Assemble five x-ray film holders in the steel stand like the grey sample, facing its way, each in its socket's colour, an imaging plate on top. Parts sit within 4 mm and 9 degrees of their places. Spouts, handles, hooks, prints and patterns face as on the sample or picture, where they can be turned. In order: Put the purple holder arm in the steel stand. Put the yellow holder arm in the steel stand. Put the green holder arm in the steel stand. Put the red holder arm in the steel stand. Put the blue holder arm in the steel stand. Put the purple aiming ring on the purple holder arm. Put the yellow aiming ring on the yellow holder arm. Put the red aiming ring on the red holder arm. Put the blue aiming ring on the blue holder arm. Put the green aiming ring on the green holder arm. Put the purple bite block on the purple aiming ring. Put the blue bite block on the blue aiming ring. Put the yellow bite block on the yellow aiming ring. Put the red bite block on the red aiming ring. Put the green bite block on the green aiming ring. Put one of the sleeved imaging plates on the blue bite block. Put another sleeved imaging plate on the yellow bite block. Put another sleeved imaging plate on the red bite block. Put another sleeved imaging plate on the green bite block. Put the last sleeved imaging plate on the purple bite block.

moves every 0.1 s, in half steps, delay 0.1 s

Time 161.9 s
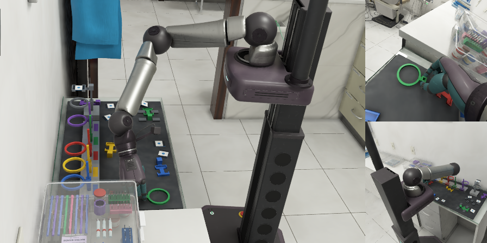C533 R493753522524597505519500402005t515532624i515561626m506544574r490540566l478539559e495664621

Rt502516495i503484494r500500497
Rt501515495i502485494m500500497r500500497l501501497
Rt501516495i502484494m500500497r500500497
Rm500500497r500500497l501500498
Rm500500497r500500497l500500498
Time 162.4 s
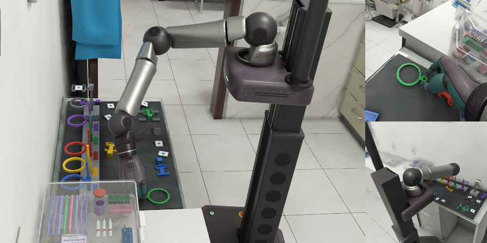C533 R493754522524597505519500402003t515534624i516559625m506544570r490541562l479540556e495664621

hold
R501488504m500500497r500500497l500500498
R501470504500502500500
R496454509500510500500m500500497r500501497l500501498
R491452516500522500500
R485456526500534500500t502516495m500500497l500501499e500454547
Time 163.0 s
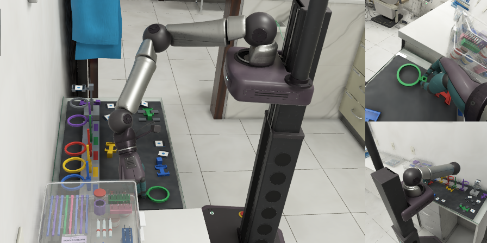C533 R492750522524597505518500402003t515534624i516559625m506544565r490541558l479540553e494661623

R482460531500542500500e500446547
R480462531498546500500m500501499r499501499l500501499
R478462531498548500500
R479464533500548498500
R479464533500546498500
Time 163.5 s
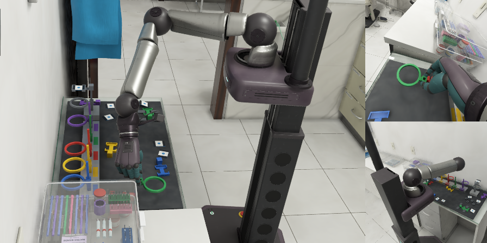C533 R488742528524597497488500401004t515534624i516559625m506545563r490542556l478542551e494648632

R479464533500546500500
R480464531500546500500
R482464531500546500500
R482464531500548500500
R480462531500548500500
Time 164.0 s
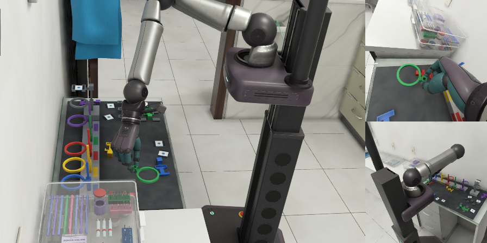C533 R484735534523597489455500411004t515534624i516559625m506545563r490542556l478542551e495624628

R478462531500548500500
R476462532500546500500
R476462532500546500500
R478462531500548500500
R479462533500548502500
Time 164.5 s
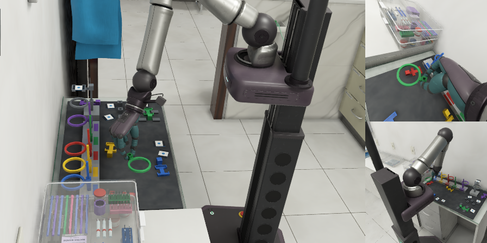C533 R479727540518597482427500431004t515534624i516559625m506545563r490542556l478542551e503600609

R481464533500548502500
R481464533500546500500
R481464533500546500500
R480464531500546500500
R480466531500546500500
